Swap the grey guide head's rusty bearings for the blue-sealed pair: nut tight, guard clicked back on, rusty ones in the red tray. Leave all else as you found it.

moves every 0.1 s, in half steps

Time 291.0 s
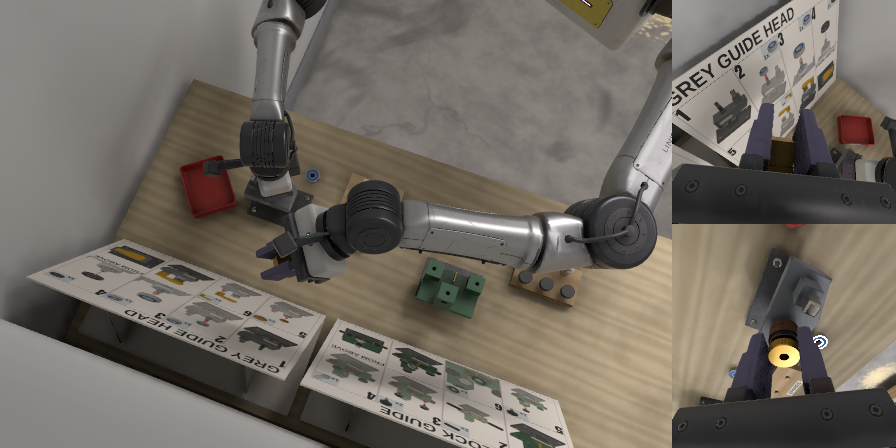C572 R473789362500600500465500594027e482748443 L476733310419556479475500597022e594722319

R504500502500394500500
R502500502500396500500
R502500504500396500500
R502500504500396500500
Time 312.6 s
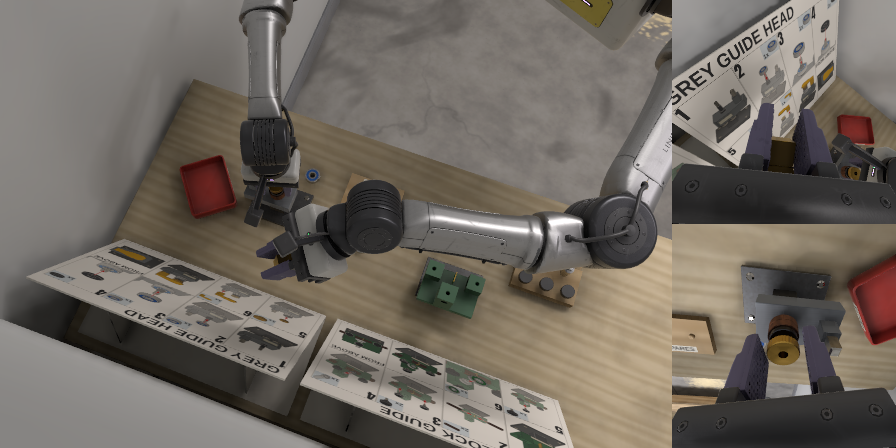C572 R473788363500600500400500508036e477737444 L476733310420556479475500597022e594722319

hold
R502500500500500500465
hold
R500500500
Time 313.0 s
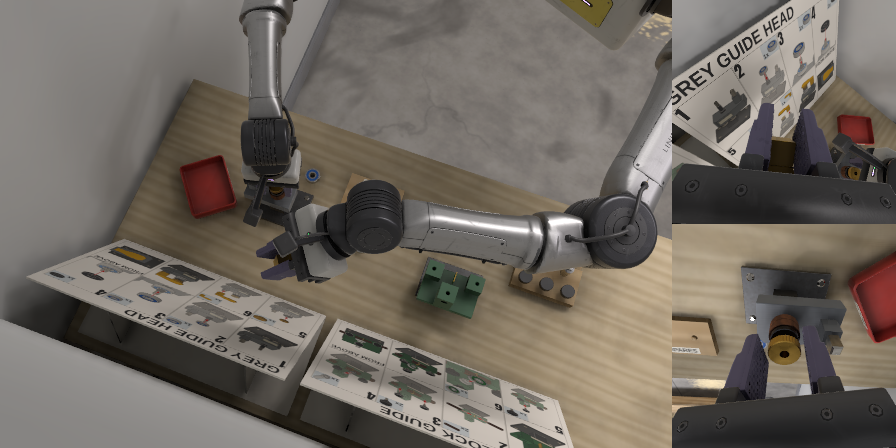C572 R474788363500600500400500510036e477737444 L476733310420556479475500597022e594722319

hold
hold
hold
hold
hold
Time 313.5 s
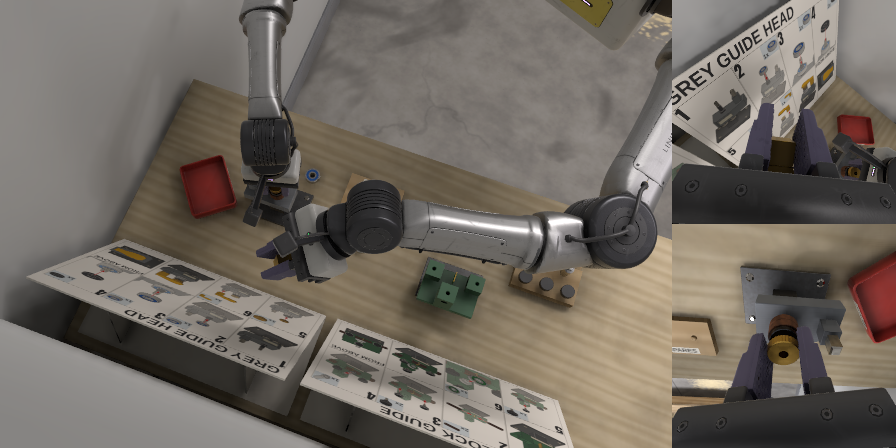C572 R473788363500600500400500510027e477737444 L476733310420556479475500597022e594722319

R500500500500458500500
R500500500500416500500
R500498500500400500500
R502498500500398500500
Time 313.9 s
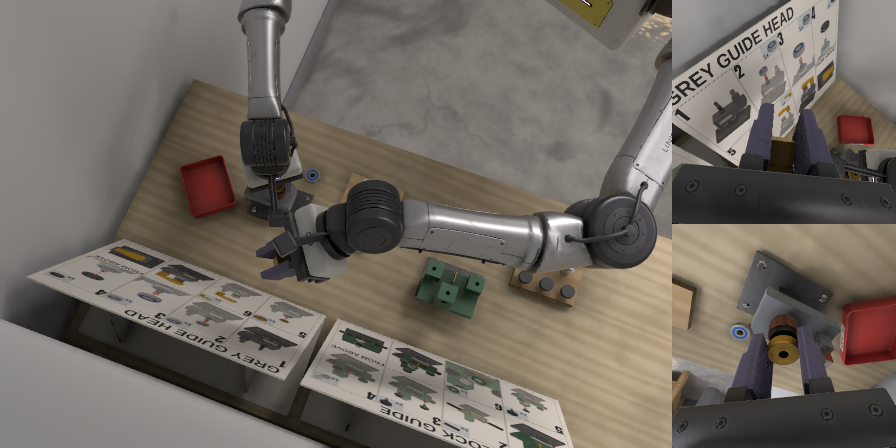C572 R473788363500600500408500461027e477735444 L476733310420556479475500597022e594722319

R502498500500398500500
R502498500500400500500
R502498500500400500500
R504498500500398500500
